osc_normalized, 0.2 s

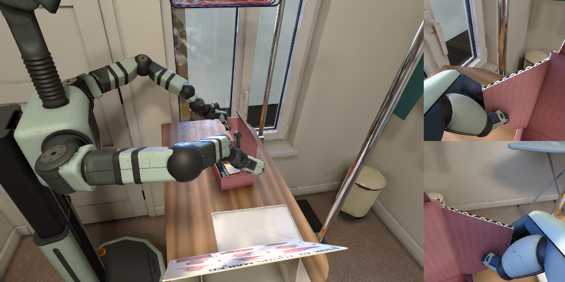R 672 -145 999, 43 54 -72, 69 -71 -12, 0, tips 9 36 103, 16 43 105, 1 48 106, -11 39 102. L 684 135 999, 39 -58 -71, -75 -65 11, 0, tips 11 -36 104, 17 -44 105, 4 -47 105, -10 -40 102. Base. Camera 246 -748 1661, 29 74 -60, 93 -36 1

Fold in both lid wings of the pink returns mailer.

[-0.020, 0.046, 0.004, 0.045, 0.020, -0.228, 1.00, 0.000, 0.000, 0.000, -0.007, -0.005, -0.006, 0.000, 0.000, 0.000, 0.000, 0.000, 0.000, -0.039, -0.047, 0.001, -0.046, 0.037, 0.263, 1.00, 0.005, 0.002, 0.008, -0.001, -0.013, 0.013, 0.000, 0.000, 0.000, 0.000, 0.000, 0.000, 0.000, 0.000, 0.000]
